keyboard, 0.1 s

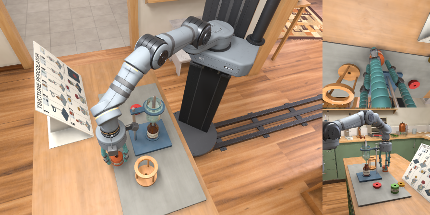R -136 825 391, 0 100 -1, -95 0 32, 62. Camera 1723, 4 78 62, 100 -6 0

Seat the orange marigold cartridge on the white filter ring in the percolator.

> x16
